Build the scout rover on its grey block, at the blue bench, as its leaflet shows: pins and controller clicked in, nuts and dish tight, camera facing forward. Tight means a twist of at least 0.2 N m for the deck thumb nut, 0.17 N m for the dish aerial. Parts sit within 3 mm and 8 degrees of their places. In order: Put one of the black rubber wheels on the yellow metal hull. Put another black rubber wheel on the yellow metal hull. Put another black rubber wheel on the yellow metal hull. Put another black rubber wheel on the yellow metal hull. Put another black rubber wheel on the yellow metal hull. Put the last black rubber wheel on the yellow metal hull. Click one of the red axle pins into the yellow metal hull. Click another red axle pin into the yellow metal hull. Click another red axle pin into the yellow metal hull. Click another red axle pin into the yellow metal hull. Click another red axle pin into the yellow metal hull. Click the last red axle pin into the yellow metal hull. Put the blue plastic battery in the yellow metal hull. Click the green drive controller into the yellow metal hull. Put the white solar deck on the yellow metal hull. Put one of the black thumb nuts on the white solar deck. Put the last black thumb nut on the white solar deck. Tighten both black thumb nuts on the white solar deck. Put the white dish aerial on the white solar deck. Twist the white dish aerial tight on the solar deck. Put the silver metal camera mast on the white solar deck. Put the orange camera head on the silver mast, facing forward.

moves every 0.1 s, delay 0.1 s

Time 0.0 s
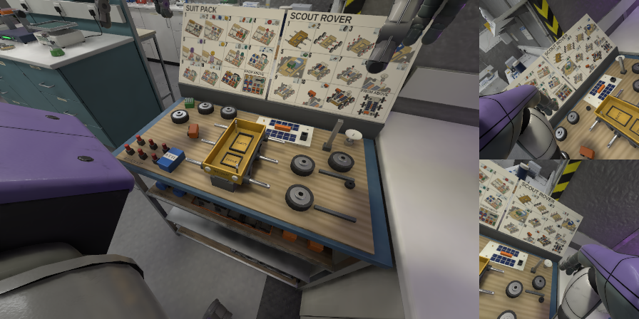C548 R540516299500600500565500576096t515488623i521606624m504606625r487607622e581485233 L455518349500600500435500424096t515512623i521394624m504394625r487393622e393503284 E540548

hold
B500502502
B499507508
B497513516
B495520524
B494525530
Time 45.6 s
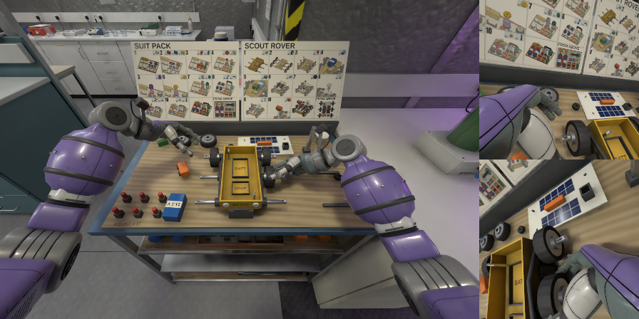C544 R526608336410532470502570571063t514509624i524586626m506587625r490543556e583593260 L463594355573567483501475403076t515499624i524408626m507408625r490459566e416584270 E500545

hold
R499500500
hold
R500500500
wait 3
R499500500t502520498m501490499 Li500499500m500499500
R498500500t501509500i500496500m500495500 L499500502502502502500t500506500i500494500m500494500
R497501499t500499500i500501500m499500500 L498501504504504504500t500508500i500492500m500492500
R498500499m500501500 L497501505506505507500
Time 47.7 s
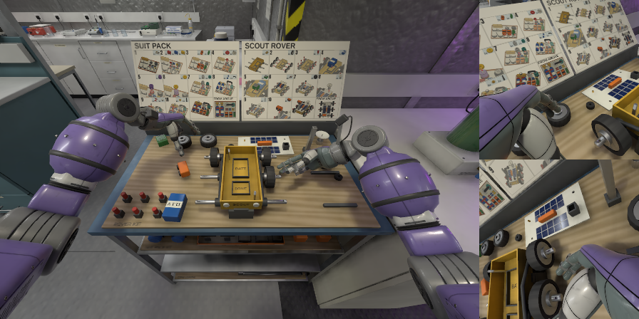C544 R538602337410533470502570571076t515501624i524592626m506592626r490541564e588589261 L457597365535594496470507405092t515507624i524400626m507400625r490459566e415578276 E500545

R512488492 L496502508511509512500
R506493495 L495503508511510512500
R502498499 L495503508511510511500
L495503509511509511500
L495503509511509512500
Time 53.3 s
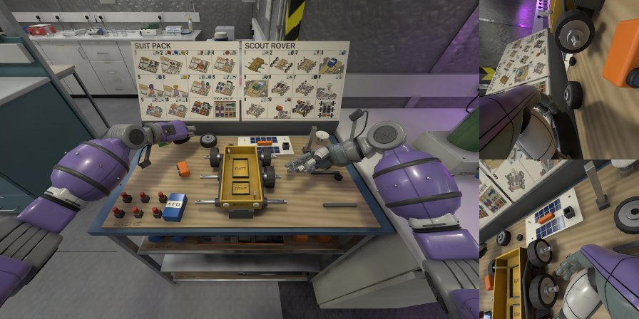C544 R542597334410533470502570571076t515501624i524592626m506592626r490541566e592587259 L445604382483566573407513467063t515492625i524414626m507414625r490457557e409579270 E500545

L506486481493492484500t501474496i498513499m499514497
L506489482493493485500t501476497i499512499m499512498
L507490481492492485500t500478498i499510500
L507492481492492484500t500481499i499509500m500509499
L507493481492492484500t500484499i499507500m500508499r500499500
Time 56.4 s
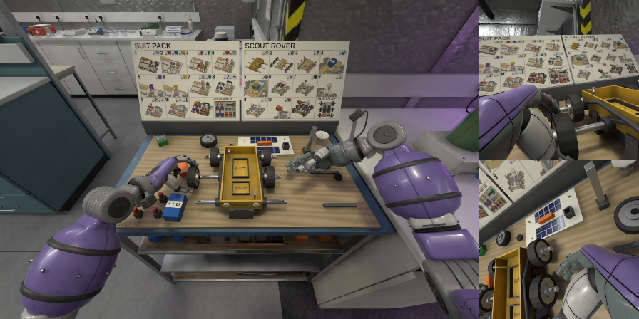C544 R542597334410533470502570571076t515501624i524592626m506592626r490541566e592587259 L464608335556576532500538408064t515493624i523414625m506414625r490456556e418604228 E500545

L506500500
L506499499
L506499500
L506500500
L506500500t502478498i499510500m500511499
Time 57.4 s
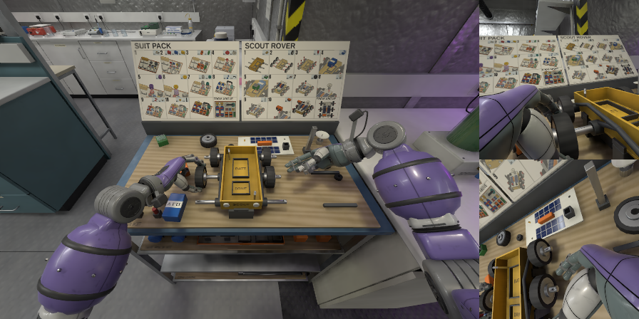C544 R542597334410533470502570571076t515501624i524592626m506592626r490541566e592587259 L470608335556576532500538408064t515492624i523414626m506414625r490456556e422606230 E500545

L506499500t501477498
L505499500t501480498i500510500m500511498
L505500500t501481499i500509500m500510499
L506500500t501482499i500508500m500509499
L506500500i499508500
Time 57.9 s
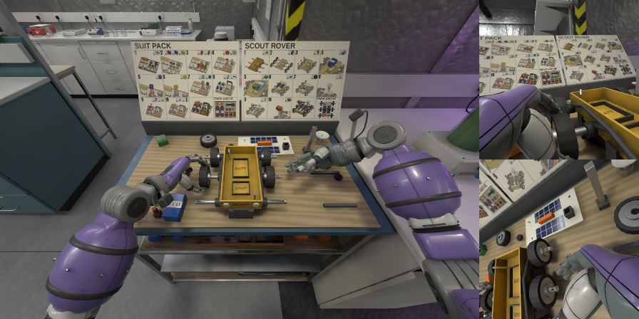C544 R542597334410533470502570571076t515501624i524592626m506592626r490541566e592587259 L473608335556576532500538408064t515493624i524414625m506414625r490456556e425607230 E500545

L506500500t502480499i499509500m500510499
L506500500t502478498i499510500
L506499500t502477497m500511498
L506499500t502475497i499512499m500513498
L505499500t502474497
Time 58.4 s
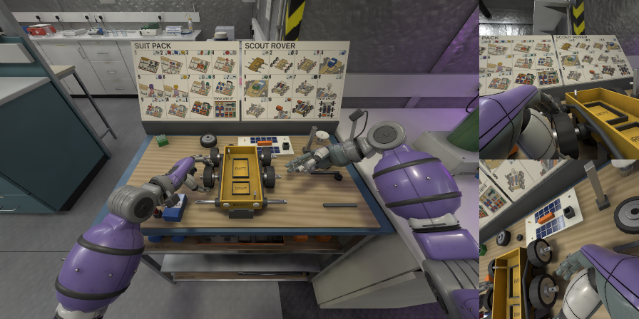C544 R542597334410533470502570571076t515501624i524592626m506592626r490541566e592587259 L476608335556576532500538408064t515492624i524414626m507414625r490456556e427607231 E500545

L505500500t502475497
L505500500t502477498i499511500m499512498
L504500500t501479498i499510500m499511498
Lt502480498m500510498
hold
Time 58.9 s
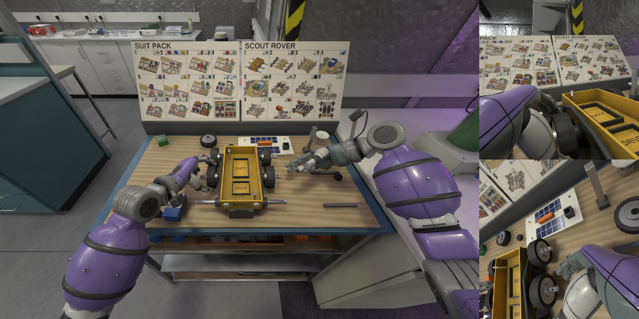C544 R542597334410533470502570571076t515501624i524592626m506592626r490541566e592587259 L479608335556576532500538408064t514492624i523414626m506414625r490456556e429608231 E500545

Lt503478498m500511498
R501500500t500497500i500504500m500503500 Lt502483499i500507500m500508499
R503500502500499497500t500492500i500509500m500508500 L502500500500501500500t501494500i500502500m500503500
R506500505501499493500 Lt500501500i500499500m500499500
R509500507501499489500 L501500499t500501500i500499500m500499500
R511500509502498486500 L500499499t500501500i500498500m500498500
R513500511502497483500 L498497498t501502500i500497500m500498500
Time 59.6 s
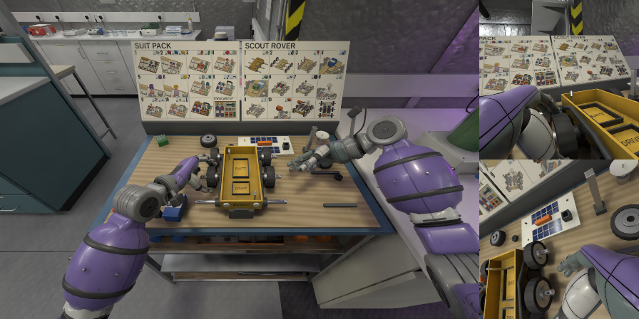C544 R543598335413539470506570572091t515494624i524601626m506600626r490541566e593585261 L479608335557576531500538408067t514495624i523413626m506413625r490456556e429608231 E500545

R513500512502497481500 L496494498t501505500i500495500m500495500r500501502
R513500511502498481500 L493491496m500496500r500501505
R513500512503498481500 L490487495t501502500r500501505
R513500512502497480500 L487484493r500501505
R513500512502497480500 L485482491r500501505
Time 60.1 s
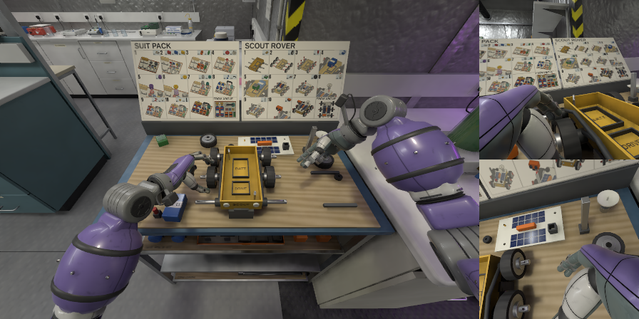C544 R552599342433567468526561575092t515493624i524601626m506600626r490541566e594577269 L476604333557576531499538408077t515499624i523408626m506408625r490458560e426607231 E500545

R512501512502497481500 L482480489r500501504
R513501512503497481500 L481480488r500501503
R513501511503497481500 L484484489
R513501512503497480500 L488488492
R512502512502497480500 L494494496
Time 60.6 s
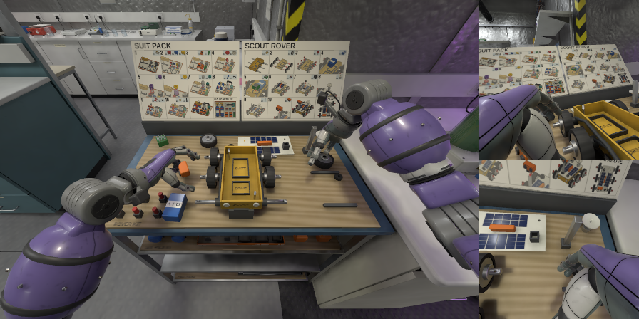C544 R560600348463587468541546579092t515493624i524601626m506600626r490541566e592570276 L467594328557576531500538408076t515499624i523408626m506408625r490459565e418604229 E500545

R512502512502498480500 L498498499
R512502512502498480500
R512502511503497481500
R513503511503497481500
R512503511502497481500
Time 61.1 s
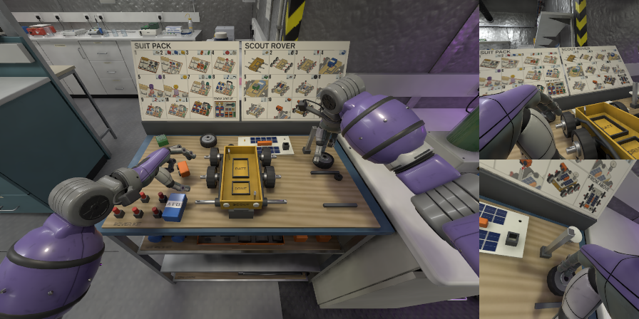C544 R568601354498596470550526582092t515493624i524601626m506600626r490541566e589565282 L466592327557576531499538408076t515499624i523408626m506408625r490459566e416603228 E500545

R512503512502497480500
R512505512502497481500
R511508510502497484500
R509511508502498486500
R506515505502499490500
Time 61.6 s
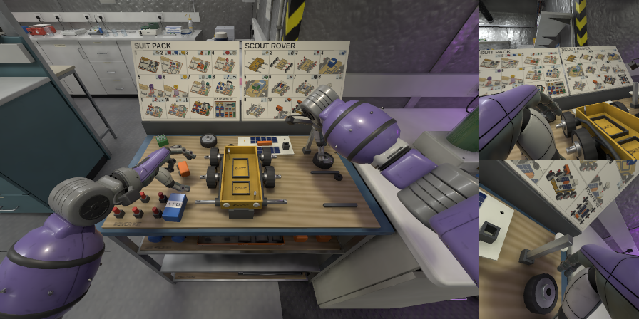C544 R576604360531591474551507586092t515493624i524601626m506600626r490541566e584564285 L466592327557576531499538408076t515499624i523408626m506408625r490459566e416603228 E500545

R503517503501499494500
R502511501
hold
hold
hold
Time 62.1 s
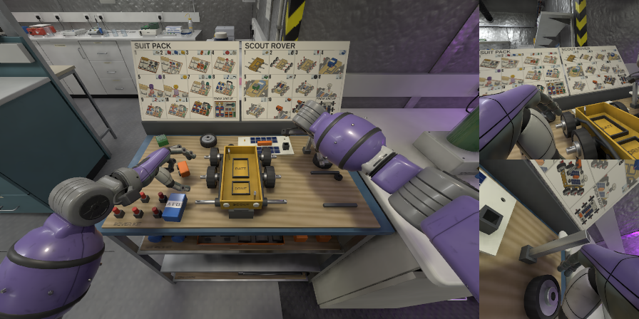C544 R578609362541588476550500586092t515493624i524601626m506600626r490541566e582566285 L466592327557576531499538408076t515499624i523408626m506408625r490459566e416603228 E500545

R500507500t500506500i500495500m500495500
R501514500t500511500i500490500m500489500
R500517500t500512500i500489500m500489500
R500514500501500500500t500510500i500490500m500489500e500502499
R500508500t500504500i500497500m500495500
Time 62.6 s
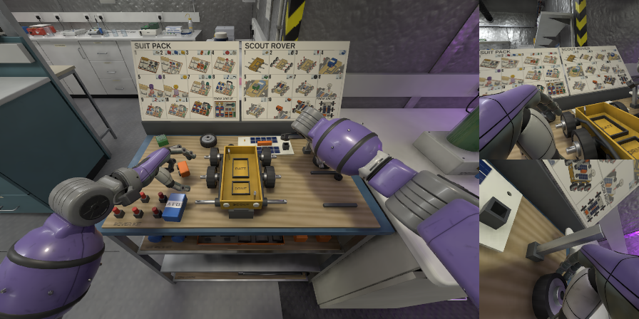C544 R578615362541588476550500586070t515505625i524590626m506590626r490541566e581568285 L466592327557576531499538408076t515499624i523408626m506408625r490459566e416603228 E500545

Rt500499500i500497500m500496500
Rt500507500m500497499
Rt501524498i499490500m500489498r500500498 L500500500
Rt503540492i499483498m500482496r500500497
R500500500t503544490i498480498m500479496
Rt503541491r500500497
Rt502534494i498484499m499482497r500500497
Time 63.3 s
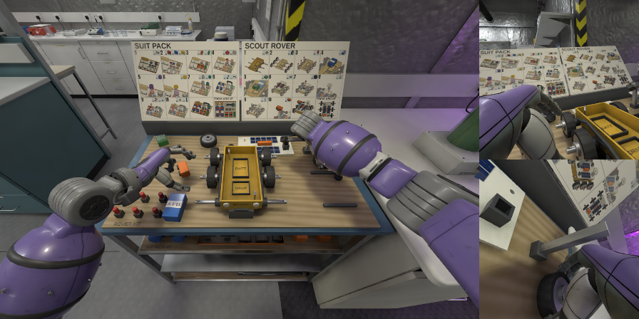C544 R578616362541588477550500586062t515509624i524586626m507586625r490541563e581568285 L466592327557576531499538408076t515499624i523408626m506408625r490459566e416603228 E500545

R500499500t502525497i499488499m499486498
R500492499500500501500t501516499i499493500m500491499r500500497
R499484498500501503500t500512499i500495500m500493499
R495483494499501507500t499509500i500496500m500494500r500501497
R492488489498501510500t499509500
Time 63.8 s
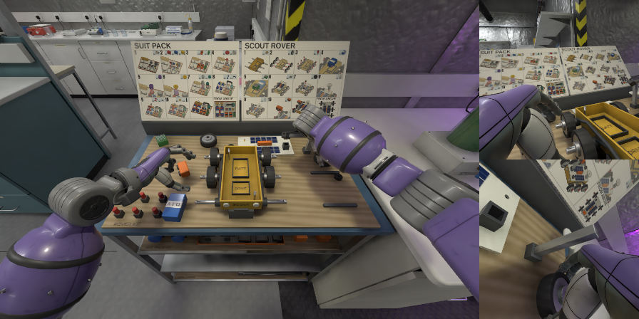C544 R578612361538590476551501586064t515507625i524586626m506586625r490541558e582567285 L466592327557576531499538408076t515499624i523408626m506408625r490459566e416603228 E500545

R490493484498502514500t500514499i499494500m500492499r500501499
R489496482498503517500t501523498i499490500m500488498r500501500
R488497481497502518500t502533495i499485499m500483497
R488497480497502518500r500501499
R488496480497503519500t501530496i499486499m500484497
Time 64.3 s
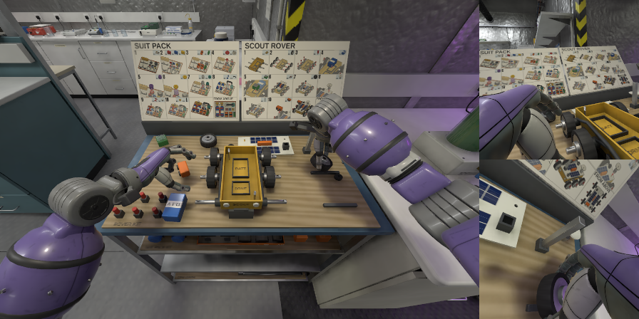C544 R571609352511595472551519584062t515508625i524585626m506585626r490542557e589568280 L466592327557576531499538408076t515499624i523408626m506408625r490459566e416603228 E500545

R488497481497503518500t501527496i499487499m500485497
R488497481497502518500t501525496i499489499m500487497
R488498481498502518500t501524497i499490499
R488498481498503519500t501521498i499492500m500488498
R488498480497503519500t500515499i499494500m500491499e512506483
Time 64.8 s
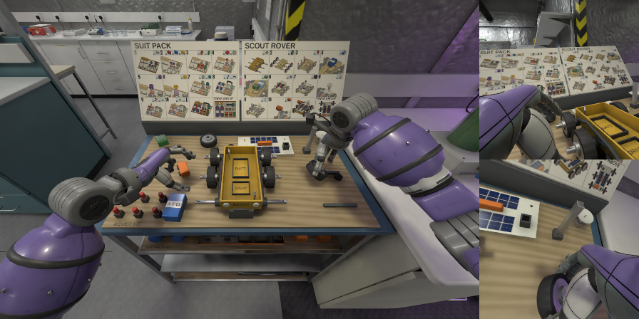C544 R563607342478592469545538581062t515508624i524585625m506586625r490543556e595572272 L466592327557576531499538408076t515499624i523408626m506408625r490459566e416603228 E500545

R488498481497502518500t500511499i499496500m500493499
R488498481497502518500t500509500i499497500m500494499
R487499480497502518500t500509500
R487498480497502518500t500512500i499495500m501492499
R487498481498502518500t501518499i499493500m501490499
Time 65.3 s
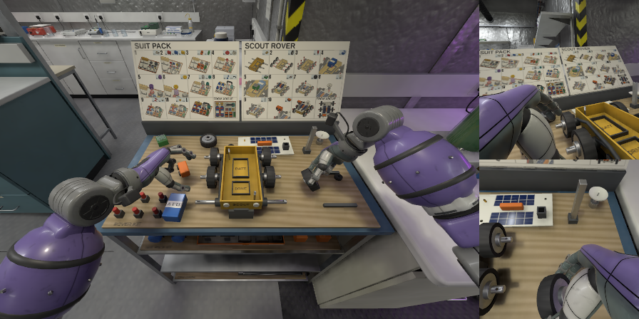C544 R555606331448578466532555577064t515507624i524585626m506586625r490543556e600576263 L466592327557576531499538408076t515499624i523408626m506408625r490459566e416603228 E500545

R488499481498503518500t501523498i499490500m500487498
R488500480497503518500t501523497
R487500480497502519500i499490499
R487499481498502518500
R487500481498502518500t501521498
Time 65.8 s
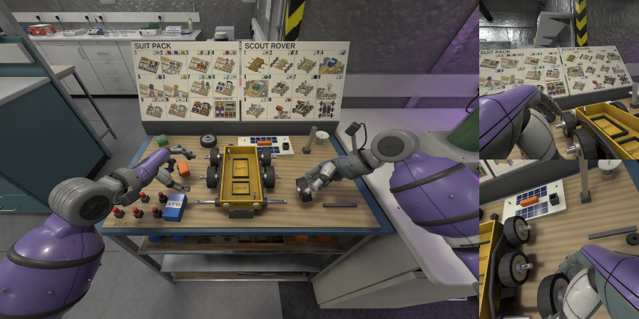C544 R547605321424555467516566574062t515509624i524585626m506586626r490543556e603582251 L466592327557576531499538408076t515499624i523408626m506408625r490459566e416603228 E500545

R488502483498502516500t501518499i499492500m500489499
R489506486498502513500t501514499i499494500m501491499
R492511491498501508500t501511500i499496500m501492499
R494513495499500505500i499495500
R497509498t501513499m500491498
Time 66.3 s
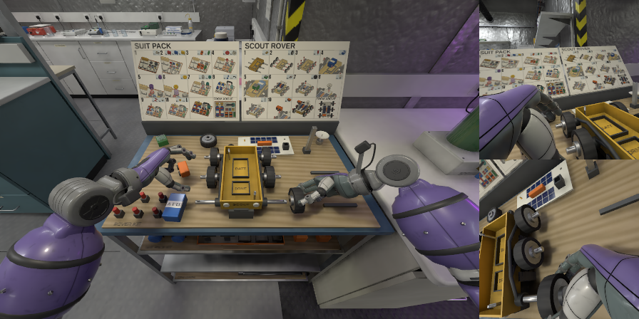C544 R541607314412536468502570571063t515508624i524585625m506586626r490543556e602588240 L466592327557576531499538408076t515499624i523408626m506408625r490459566e416603228 E500545

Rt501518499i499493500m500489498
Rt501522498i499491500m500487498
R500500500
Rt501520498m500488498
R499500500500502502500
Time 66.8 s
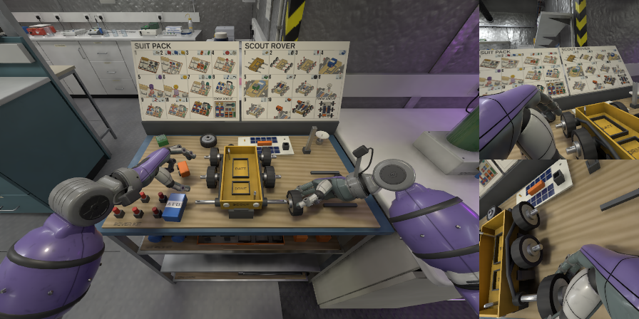C544 R541609313412535468501570571062t514508624i524585626m506586625r490543556e601589239 L466592327557576531499538408076t515499624i523408626m506408625r490459566e416603228 E500545

R497499501500503503500
R496499501500503502500
R495500500
R494500500t502518498i499492499
R493500500
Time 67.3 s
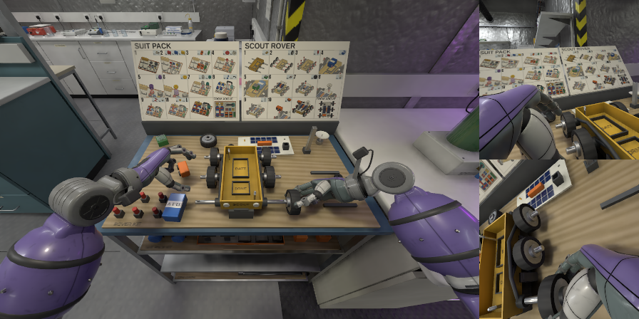C544 R539608314410532471502570571062t514508624i524585626m506586625r490543556e600590238 L466592327557576531499538408076t515499624i523408626m506408625r490459566e416603228 E500545

R492500500
R500500500t504516499i499496500m500492499
Rt505515500i499497501
hold
Rt501514499m500493499
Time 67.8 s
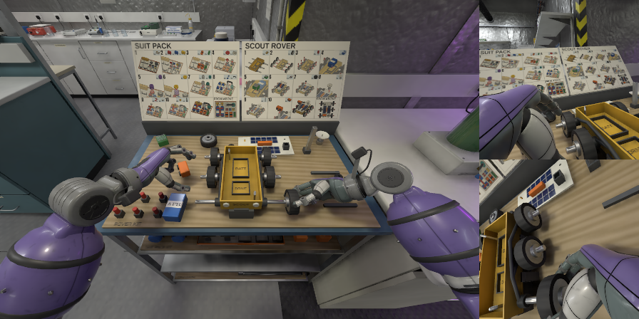C544 R539608314410532471502570571063t516507624i523585626m506585625r490543556e600591238 L466592327557576531499538408076t515499624i523408626m506408625r490459566e416603228 E500545

hold
hold
R500500500t499516499i500494499m501492499
R499500500502500500500t499518499m501491499
R497500499504500500500t499517499
R496500499504500500500t500514500i499496500m500492499
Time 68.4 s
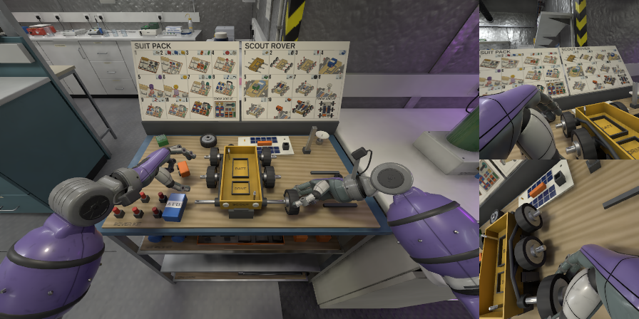C544 R538608314410533471502569573063t514507624i524585625m506586625r490543556e600591238 L466592327557576531499538408076t515499624i523408626m506408625r490459566e416603228 E500545

R496499500504500500500t501512500i499497500m500493499
R496499500505500500500t501510500i499498500m500494499
R495499499505500500500t501511500i499497500
R495500499t501515499i499495500m500492499
R494500500500500500500t501516499i499494500m500491499
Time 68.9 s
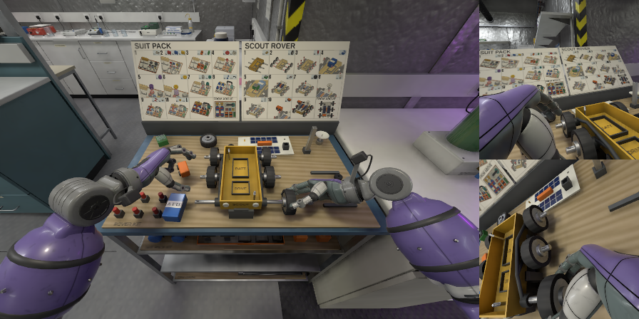C544 R536608314410535474502563578063t514507624i524585625m506586625r490543556e600592235 L466592327557576531499538408076t515499624i523408626m506408625r490459566e416603228 E500545

R493500500t502516499m500490499
R493500500498500500500
R495500500498500500500t502515499m500491499
R495500500498500500500
R494500500t501513499i499495500
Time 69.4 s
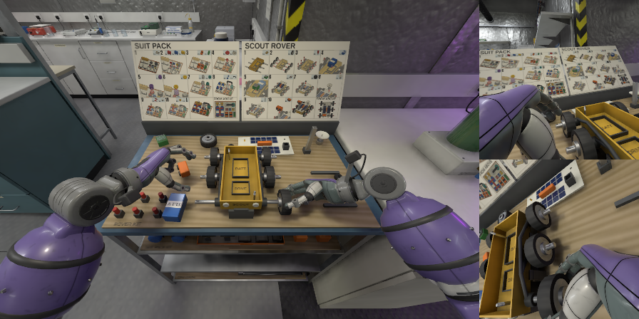C544 R533608314410534473502564577063t515508624i523585625m506586625r490543556e598592236 L466592327557576531499538408076t515499624i523408626m506408625r490459566e416603228 E500545

R494500500499500500500
R494500500498500500500t500512500m501492499
R494500500i500495500
R494500500498500500500
R494499500t500514499m500491499
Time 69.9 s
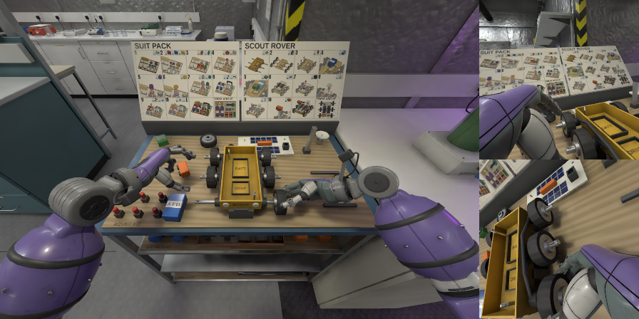C544 R530608314410534472502567575063t515507624i524585625m506586625r490543556e597593238 L466592327557576531499538408076t515499624i523408626m506408625r490459566e416603228 E500545

R495500500499500500500t501518498i499493500m500489498
R495500500499500500500t501519498i499492500
R495500500498500500500t501518499
R494500500498500500500t501515499i499493500m500490499
R494500500498500500500t501514499i499494500m500491499
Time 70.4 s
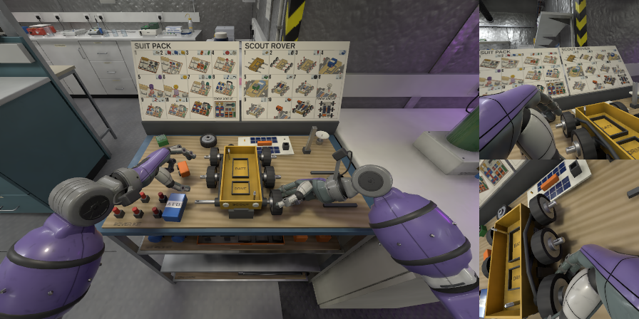C544 R527608314410533471502569573063t515508624i524585625m506586625r490543556e596594240 L466592327557576531499538408076t515499624i523408626m506408625r490459566e416603228 E500545

R494500500t501513499i499495500
R496500500499500500500
hold
Rt501512500m500492499
Ri499496500
Rt501510500m500493499 Lt500501500i500498500m500498500
Rt501504500i500498500m500497500 L500500504501501502500t500507500i500493500m500493500
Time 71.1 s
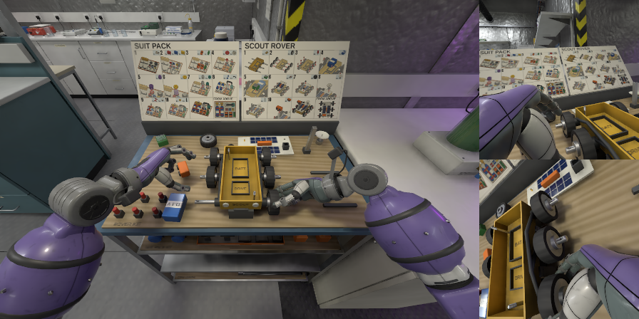C544 R525608314410532471502570571063t514508624i524585625m506586625r490543556e595594241 L466592327557576531499538408076t515499624i523408626m506408625r490459566e416603228 E500545

Rt501500500i501500500m500501500 L500501509502502505500t500508500i500492500m500492500
R499500500t500499500i500501500 L501502514502504509500
R500499500t500498500i500502500m500502500 L502502518503505512500
R503499501t500498500i500503500m500502500 L503503523504506514500
R506498502t500495500i500505500m500504500 L503504526505507516500
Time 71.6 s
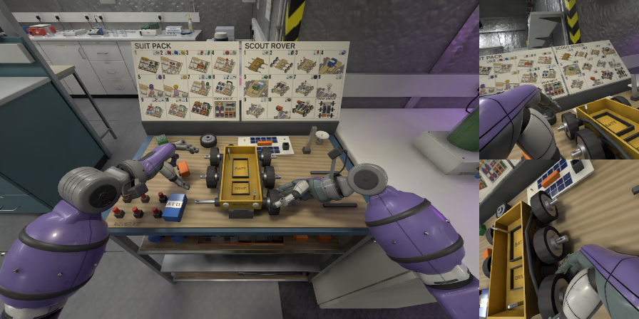C544 R525608314410532471502570571067t514506624i524587625m506588625r490543556e595594241 L466593332549582531490541409093t515507624i523399626m506400625r490459566e414601235 E500545

R510496503m500505500r500498505 L503504527505507517500
R515494505t501497500i500503500m500503500r500499505 L503504527505507517500
R519492505r500499505 L503504526505507516500
R522490503m500499500r500499505 L503504527506508517500
R522486498r500499505 L503504527506508517500
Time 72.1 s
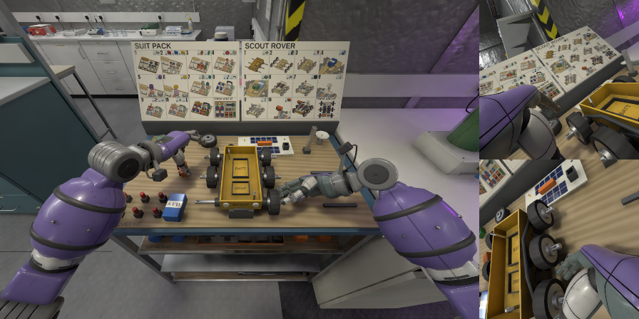C544 R531606315410532471502570571076t515501624i524592625m506593626r490542561e598592242 L467596346527590534466542416093t515507624i523399626m506400625r490459566e413595251 E500545

R521483491 L503504527505507517500
R517484489 L504504526505507517500
R513488492 L504504526505507516500
R508492495 L503504526505507516500
L503505526505507517500
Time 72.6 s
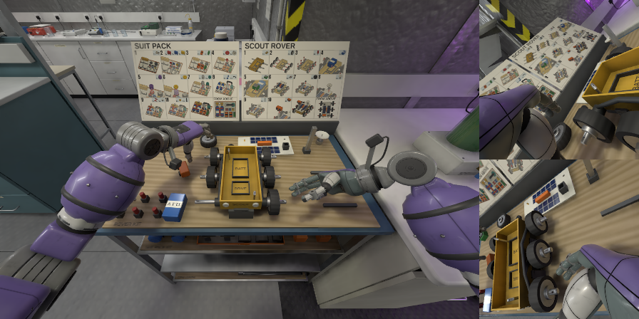C544 R541598312410532471502570571076t515501624i524592625m506592626r490541566e604587238 L468599361504591540443535426093t515507624i523399626m506400625r490459566e416589265 E500545

L503505527506508517500
L503505527506508517500
L503505526505507516500
L503506525505507516500
L504506526505507517500
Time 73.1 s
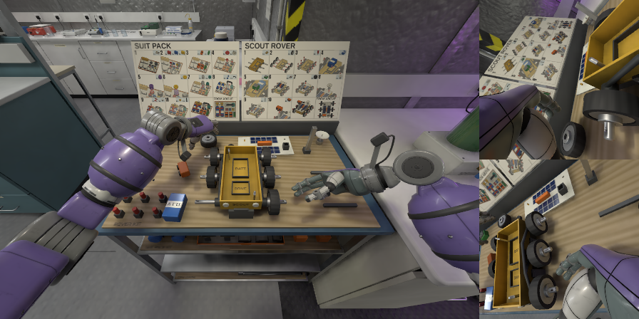C544 R542597312410532471502570571076t515501624i524592625m506592626r490541566e605586238 L468601375482585550424521438093t515507624i523399626m506400625r490459566e421582276 E500545

L503506525505507516500
L503508523505507514500
L502512519504506513500
L501516513503504509500
L501517507502502504500
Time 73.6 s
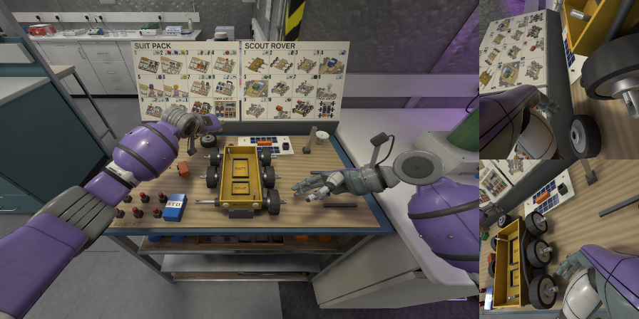C544 R542597312410532471502570571076t515501624i524592625m506592626r490541566e605586238 L469604388468574559414504448093t515507624i523399626m506400625r490459566e429576284 E500545

L500513502
hold
L500500500500500500500
hold
L500500500t500497500i500501500m500502500
